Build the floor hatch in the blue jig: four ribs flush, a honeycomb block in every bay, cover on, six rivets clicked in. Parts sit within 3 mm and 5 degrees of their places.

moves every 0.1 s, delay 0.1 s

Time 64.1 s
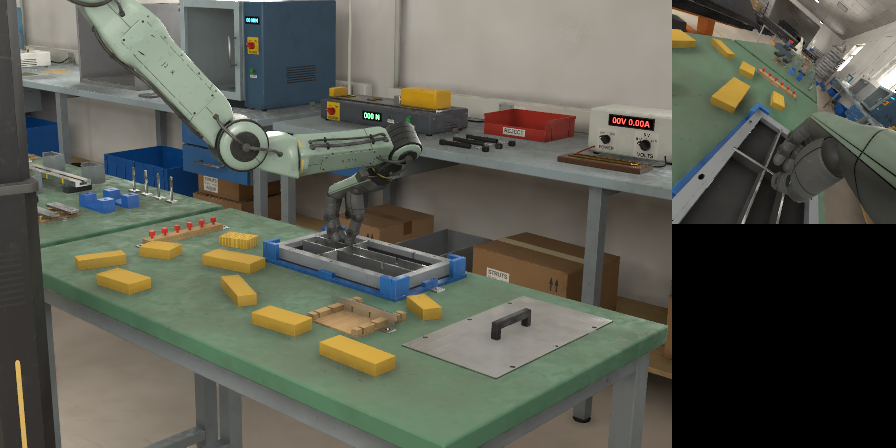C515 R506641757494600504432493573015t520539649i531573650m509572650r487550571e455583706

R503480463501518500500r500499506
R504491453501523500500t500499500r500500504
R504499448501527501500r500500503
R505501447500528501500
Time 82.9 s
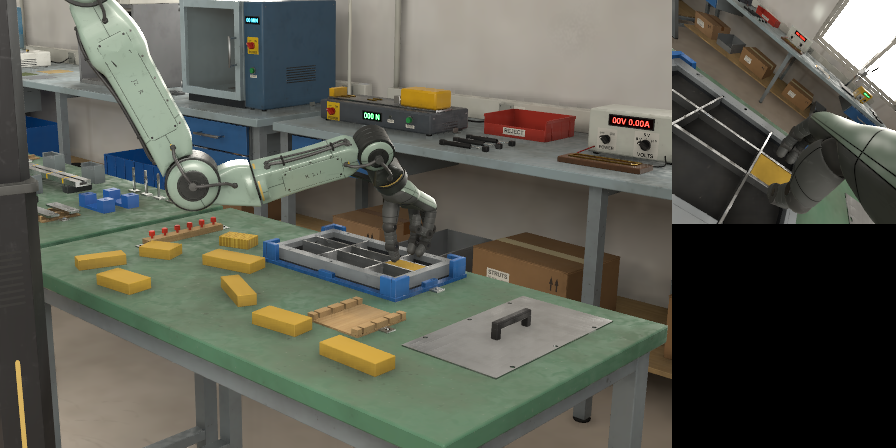C515 R537640726500600500571500570046t519524649i530589650m508590649r487551569e435597689

R469485466500498500500t500491500i500509499m500508500r500499507
R462493457500498500500i500505500r500499506
R460498454500498501500t500497500r500499504
R460501454500497501500r500499502
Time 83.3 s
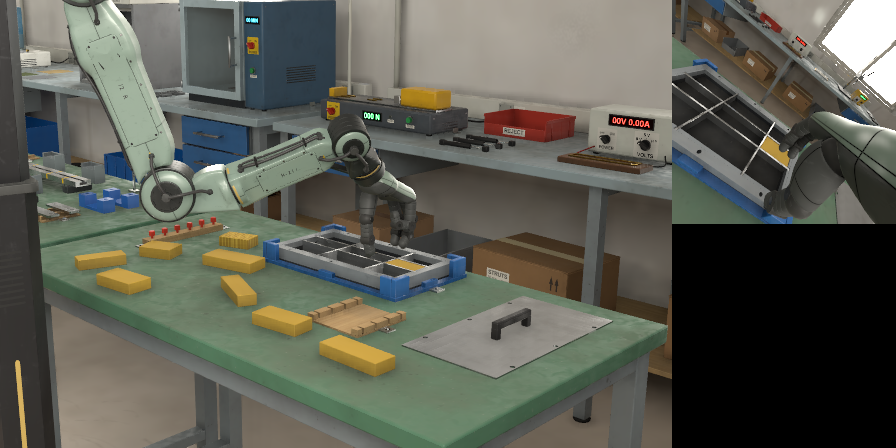C515 R524634712501600500570499572067t519514649i530600650m508599650r487549578e425601685

R460501455r500499501
R459502455499498501500
R459501455499498502500
R460501454499497502500
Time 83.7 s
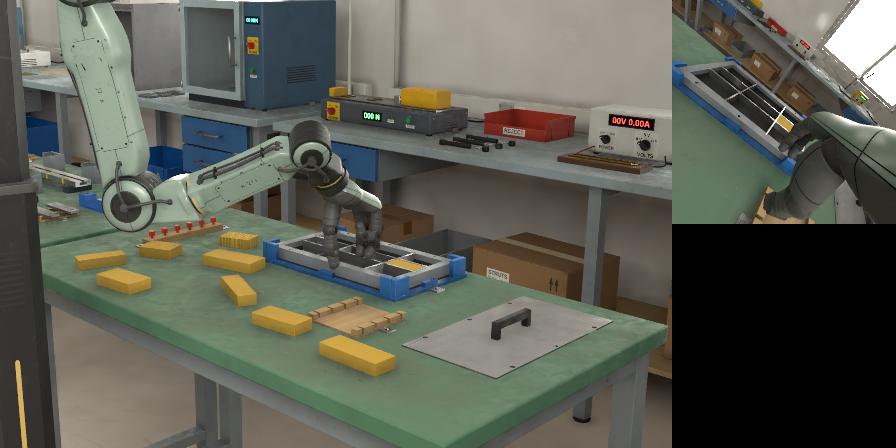C515 R506634692501600501567499574068t519513649i530600650m508599649r487548579e410605681

R460501454
R460502454499498501500
R460503455499498501500
R464509460499498501500
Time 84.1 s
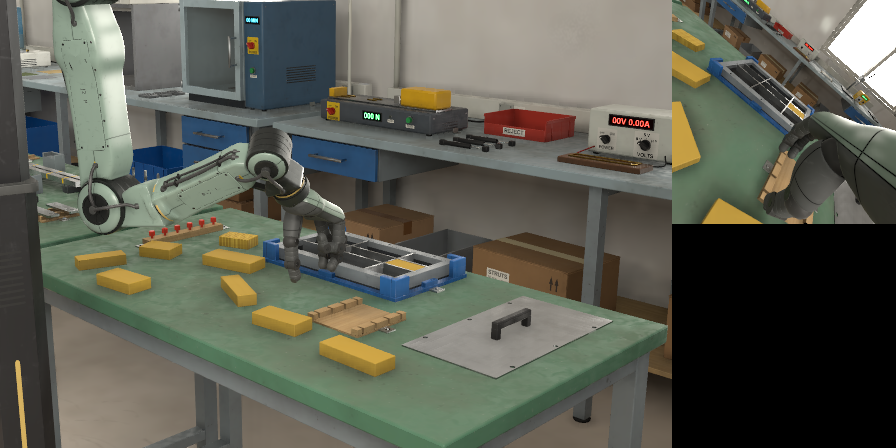C515 R488634672501600500565499576068t519513649i530600650m508599649r487548579e400606680

R470517467499498502500
R482521480
R493520492
R499514498
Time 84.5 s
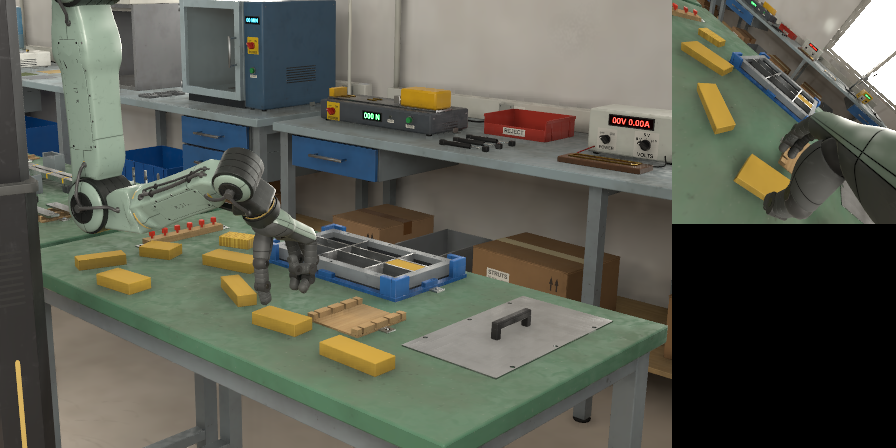C515 R478641661500600500563499577068t519513649i530600650m508599649r487548579e395607682

R500508500
R500504500
hold
hold
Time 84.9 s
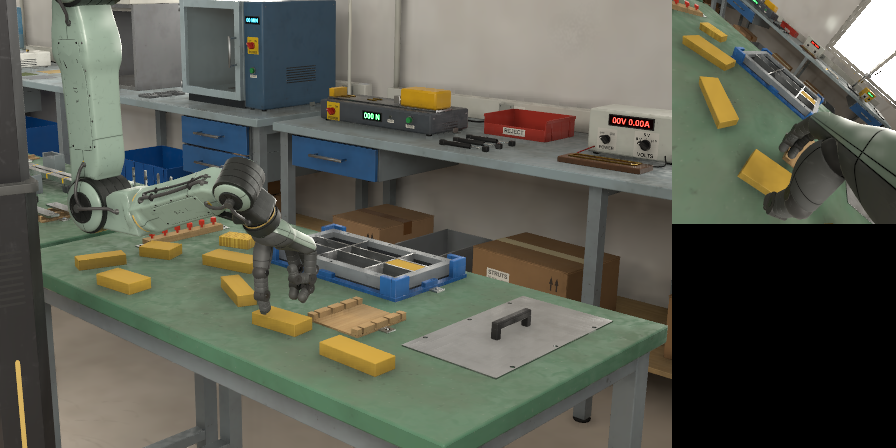C515 R478645660500600500563501577068t519513649i530600650m508599649r487548579e395607682

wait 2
R500505500t500504500i500497499m500497500
R501511501501499499500t500507500i500494499m500493500
R501514501t500510500i500491500m500490500
R500513500500500500500t500511500i500490500m500489500
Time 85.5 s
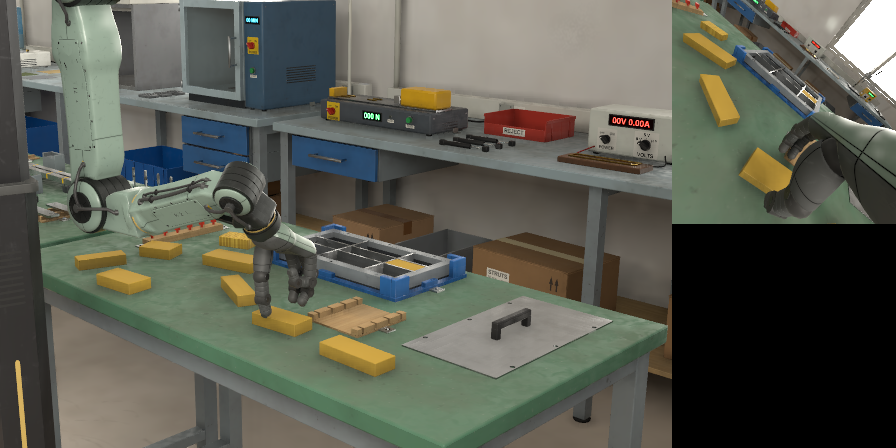C515 R478647661500600500563500578061t519516649i530597650m508596650r487548579e394607683

R499511500i500496500m500495500
R500508500t500502500i500496500m500496500
Ri500499500m500499500
Rt501507499i500496500m500495499r500501498
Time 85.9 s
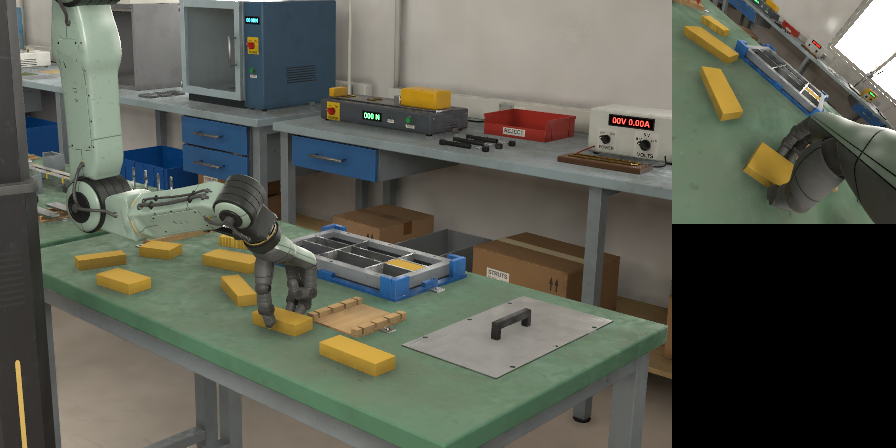C515 R478652661500600500563500578046t519524649i530589650m508588650r487548579e394607683

Rt501515497i500494499m499493498r500500496
Rt501516497i499493499m499492498
Rt501517497i499492499m500491498r500500497
Rr500500497
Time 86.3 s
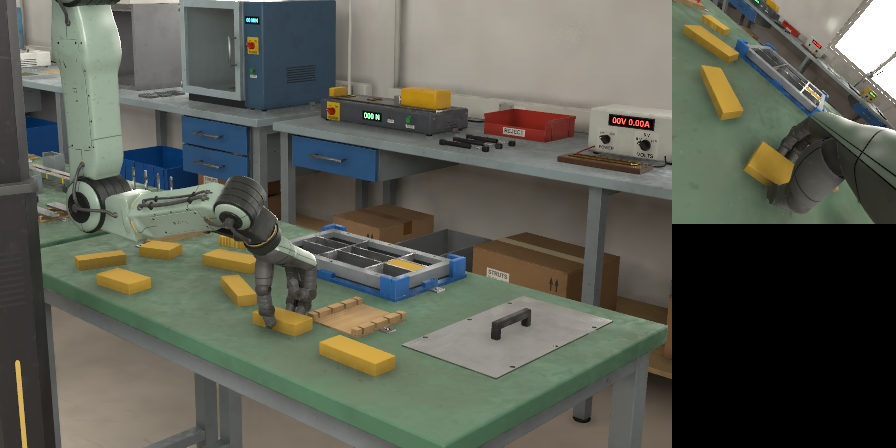C515 R478652661500600500563500578043t520525648i531587650m508587650r487548576e394607683

R500498500r500500497
R500495500r500501497
R500485500r500501497
R500473502
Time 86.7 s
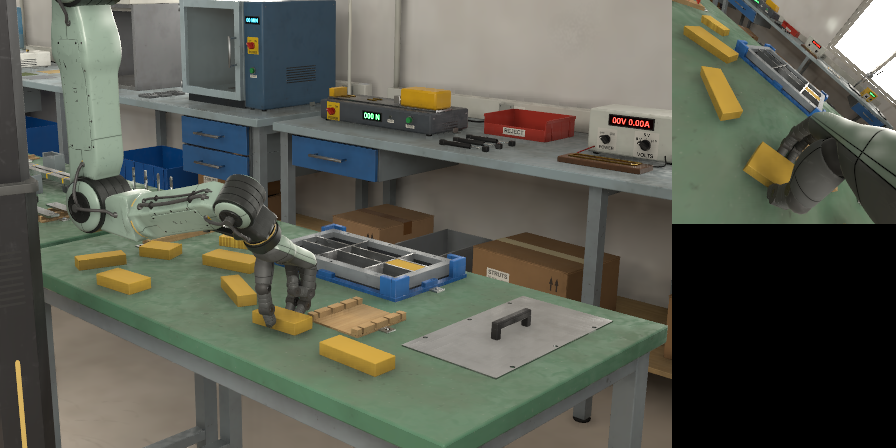C515 R478651661500600500563500578043t520525649i530587650m509587650r487549572e394607683

R503460511r500501497
R506455523500501500500
R510469539
R512486552500501500500r500502498
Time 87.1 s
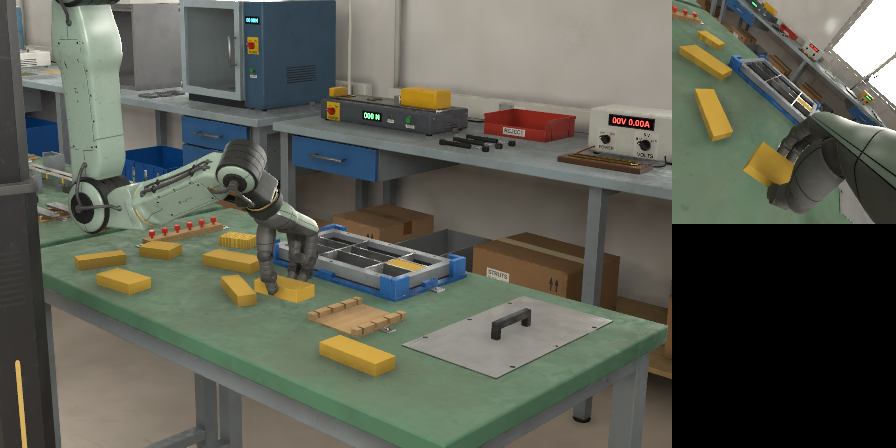C515 R479635666500600500563500578043t520525649i530587650m509587650r487550569e395607682

R513496557501502500500
R513500557501502500500
R513501556
R513501556501501499500
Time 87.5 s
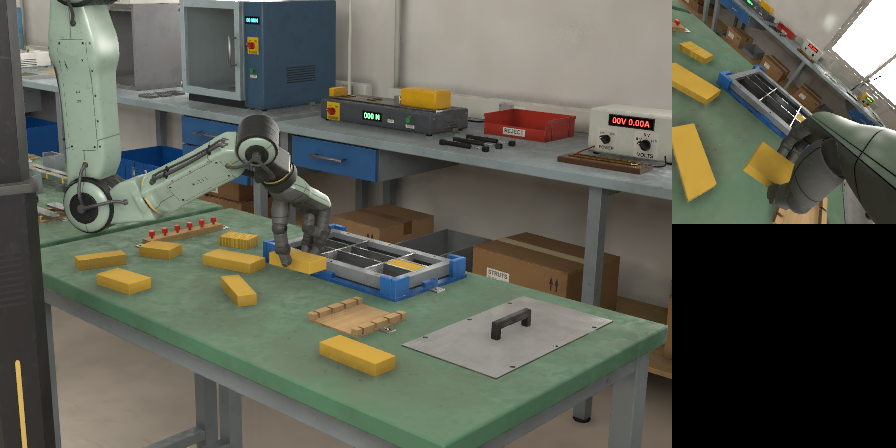C515 R485631689500600499565501576043t520525649i530587650m509587650r487552567e392607683

R514501557501502499500
R514501558
R514500559502501499500
R514500561502502499500
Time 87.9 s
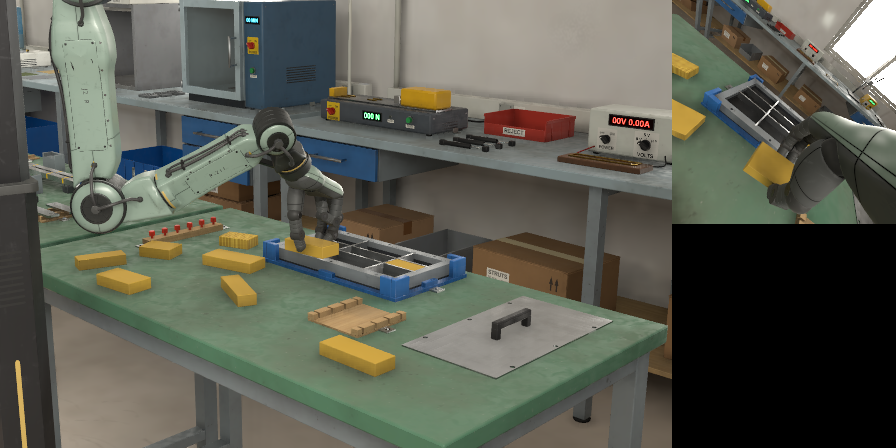C515 R491632714500600499566501575043t520525649i530587650m509587650r487552567e395607683

R515501564
R516501565501502500500
R516500565501502500500
R515500565501502499500
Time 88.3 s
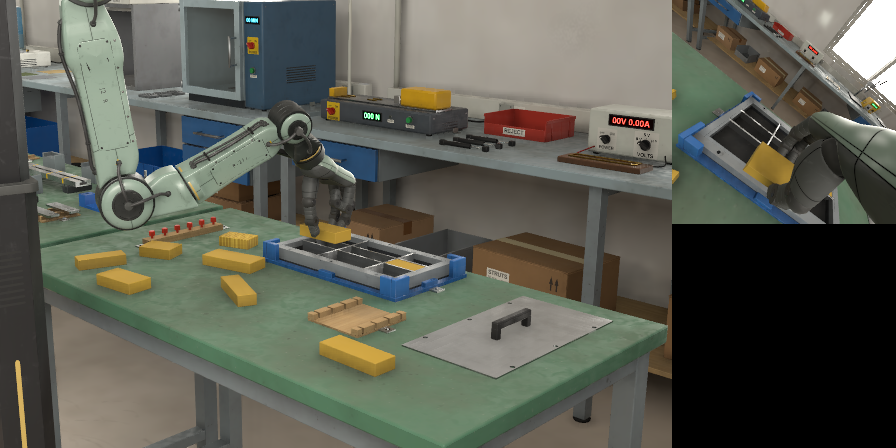C515 R497632741499600499568501573043t520525649i530587650m509587650r487552567e406606688

R515502564
R514507561501501499500
R512513553501501499500
R508519533501501499500
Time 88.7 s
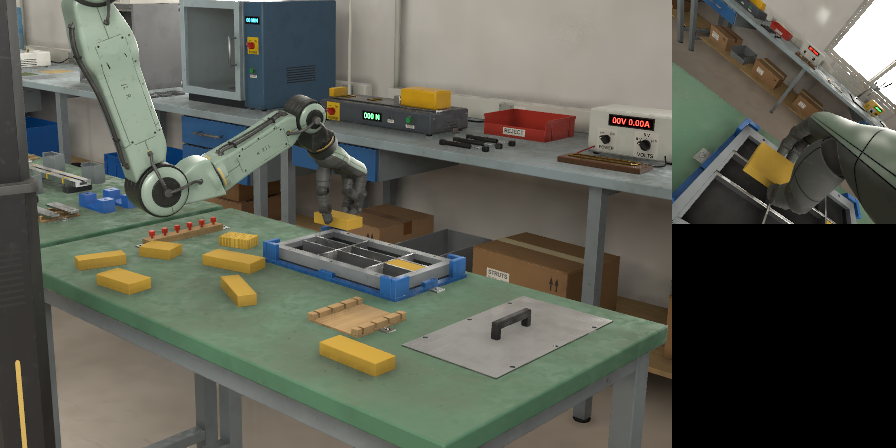C515 R504633768499600499570501571043t520525649i530587650m509587650r487552567e418602699

R503521513
R500516502
R500510499
R501505500
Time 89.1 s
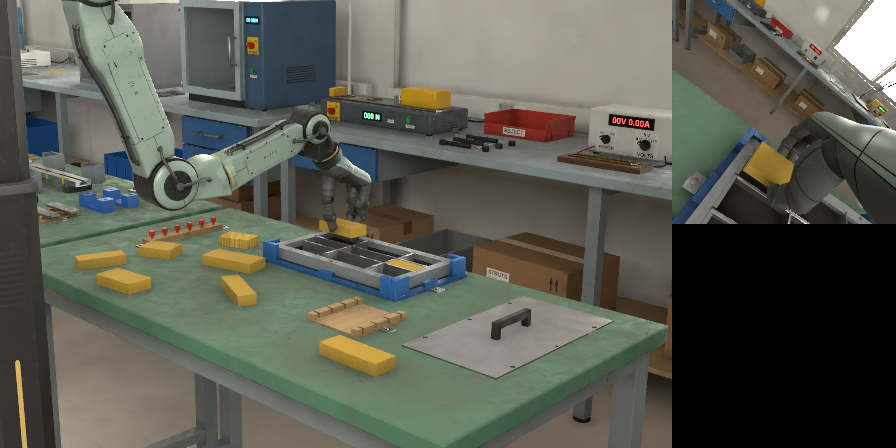C515 R506640777500600499571500571043t520525649i530587650m509587650r487552567e420601703

R501503500
R500502500
hold
hold
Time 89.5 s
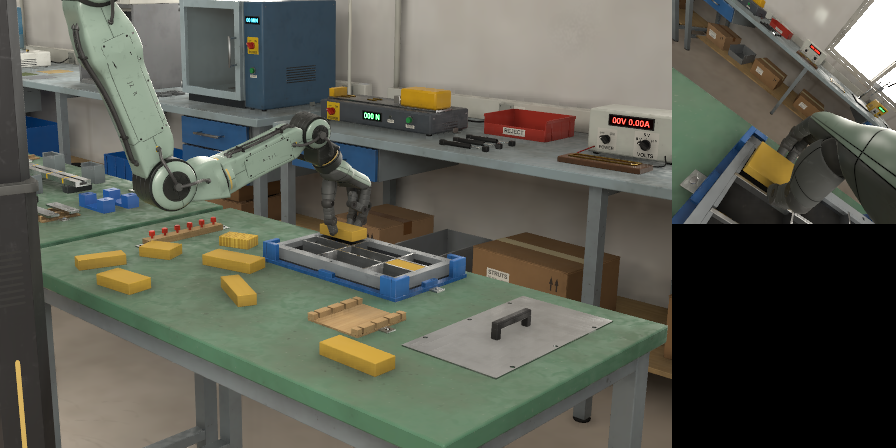C515 R506642777500600500571500571043t520525649i530587650m509587650r487552567e420601702

hold
hold
R500500499
R499500499500499500500
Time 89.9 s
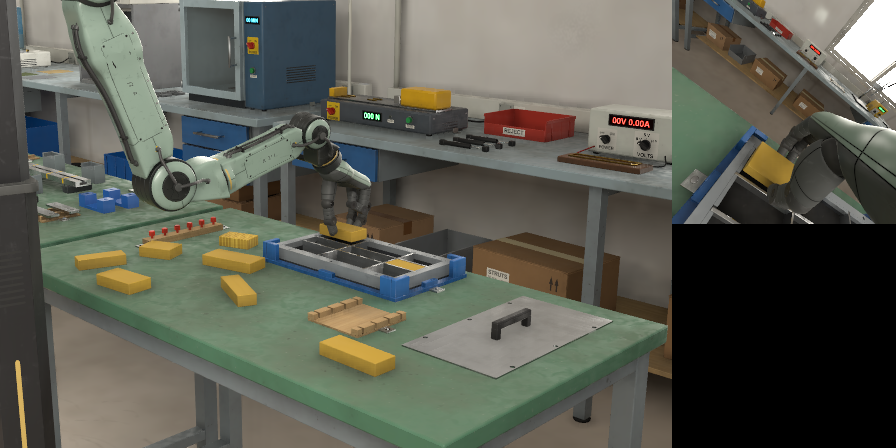C515 R506642777500600500571500571043t520525649i530587650m509587650r487552567e420601702

R499500499
R499502499
R500504499
R500506500
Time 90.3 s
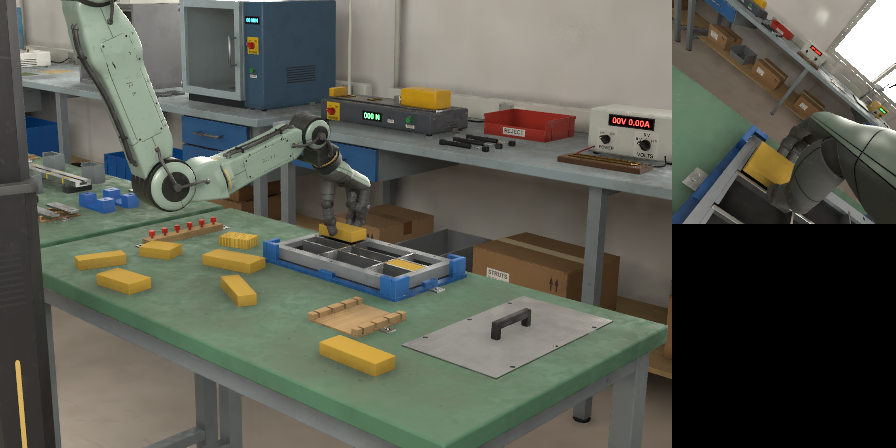C515 R506642777500600500570500571043t520525649i530587650m509587650r487552567e420601702

R500506500
R500506500
R500504500
hold
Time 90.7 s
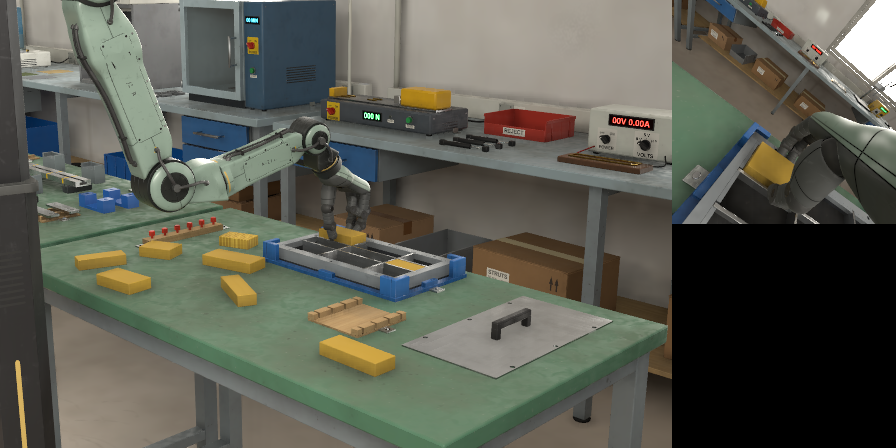C515 R506645777500600500570500571043t520525649i530587650m509587650r487552567e419601702

R499503500
hold
hold
R500502500t500508499i500496499m500495499
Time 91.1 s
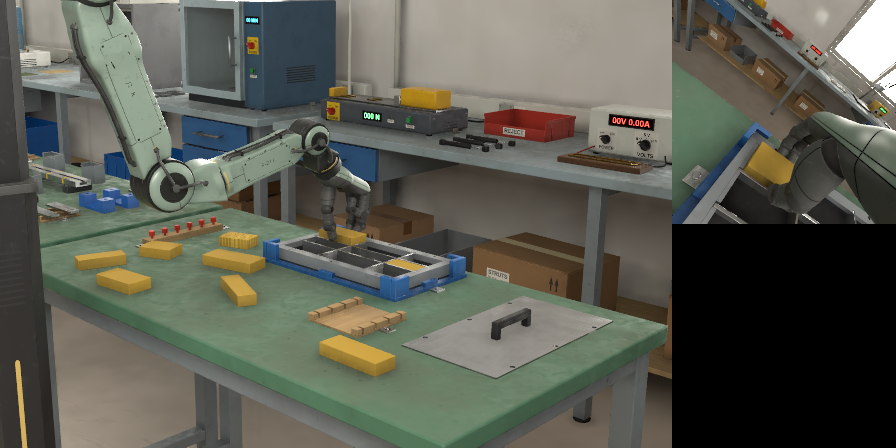C515 R506645777501600501570499571043t520524649i530587650m509587650r487552567e419602702

R500501500t500499500i500499500m500499500
Ri500501500m500501500
R500500500
R500498500t500501500i500502500m500502500
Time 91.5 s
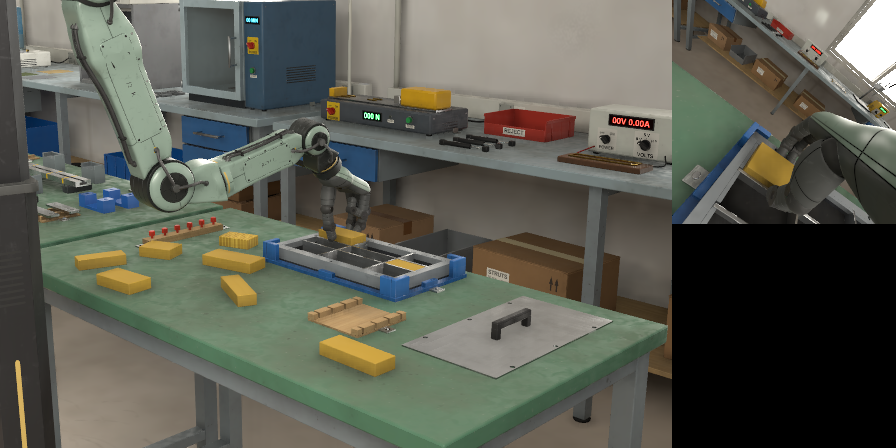C515 R506645777501600500570499571046t519522649i530587650m509587650r487552567e419602702

R499495500t501500500i500502500m500502500
R497485500t500496500i500505500m500506500r500500501
R492477502500499500500t500492500i500508500m500508500r500498505
R475478507500496500500t500491500i500510500m500510500r500496508
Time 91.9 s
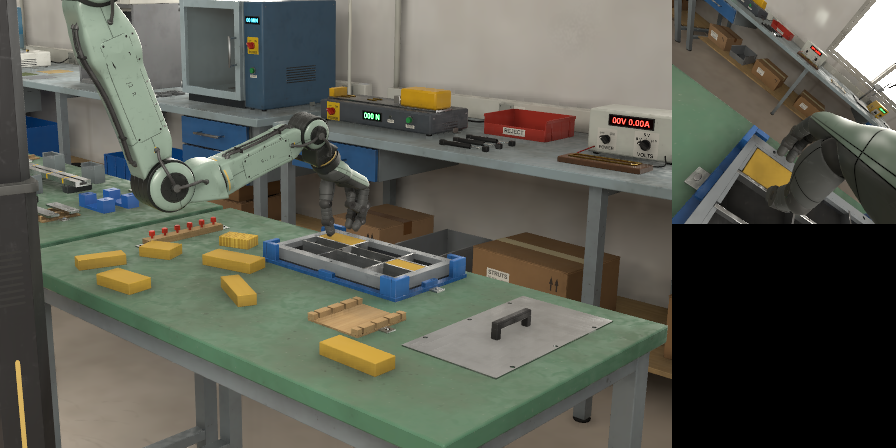C515 R505640777501600500570499571052t520520649i531591650m509592650r487552568e419602702

R457484512500493501500t500494500r500497508
R446492515500491501500r500499507
R442498516500491500500
R442500516500491500500r500500503
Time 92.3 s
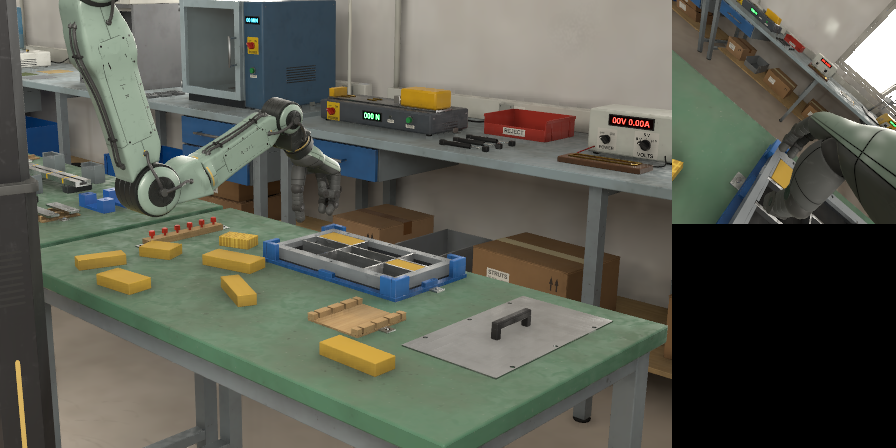C515 R486635782501600500562499578068t519513649i531600650m509600650r487549577e413603700

R443500516500491501500
R442501516500490501500
R443502516500491501500
R448509514500492501500
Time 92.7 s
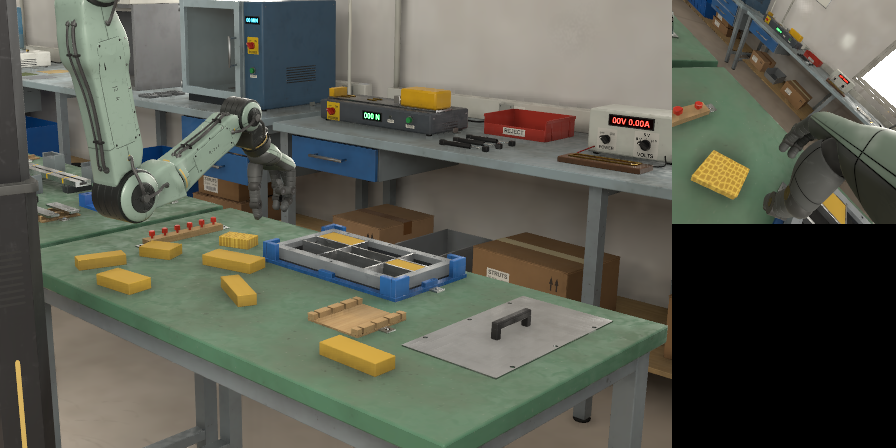C515 R461635789501600500551499586068t519512649i531600650m509600650r487548579e403605695

R457516511500493501500
R475520507
R492519503501498501500
R499514500
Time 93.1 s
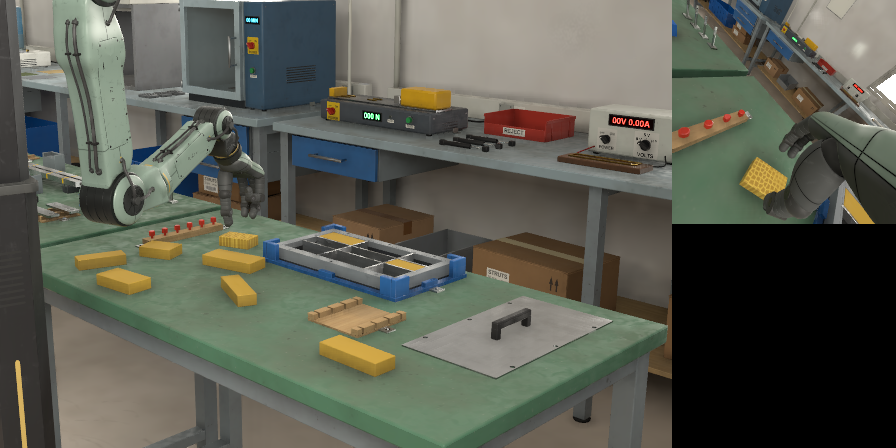C515 R446641793501600500544500590068t519512649i531600650m509600650r487548579e398606691

R501508500
R500504500
R500501500
hold
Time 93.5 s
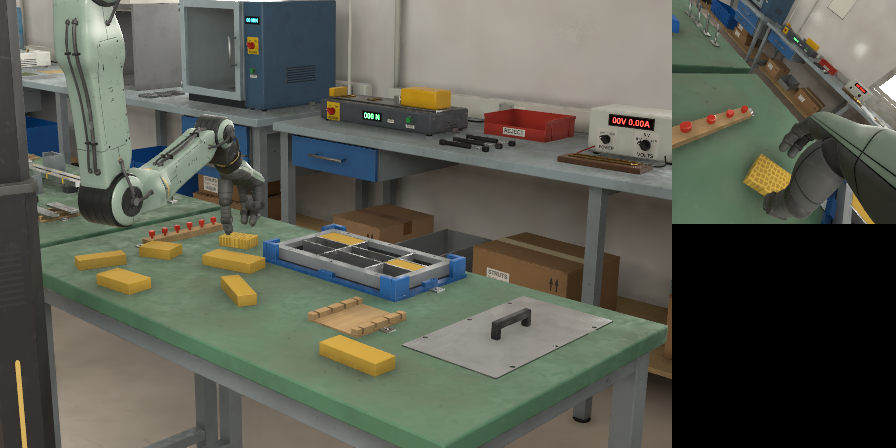C515 R446645793500600500543500590068t519512649i531600650m509600650r487548579e397606690

hold
hold
R500505500t500503500i500497500m499496500
R501510499499500500500t500507500i500493500m499493500
R501514499t500510500i500490500m500490500
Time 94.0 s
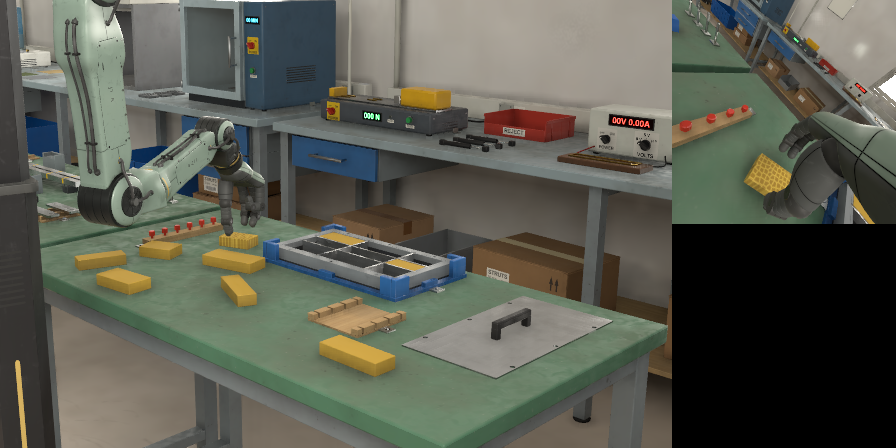C515 R446646793500600500543500590065t520514649i531598650m508598650r487548579e397606690

R500514500t500511500i500489500m500489500
R500511500t500509500i500495500m500495500
R500508499t500503500i500495500m500495500
Ri500498499m500498499
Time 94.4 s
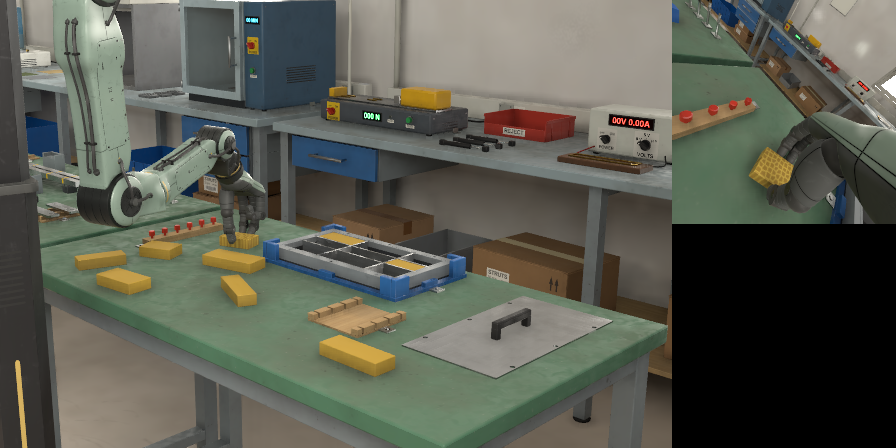C515 R446651793500600500543500590045t520524649i531588650m508588650r487548579e397606689

Rt501507498i500495499m500495498r500500498
R500501500t501515497i499493499m500493498r500500496
Rt501517497
Rt501517497i499492499m500492498r500500496
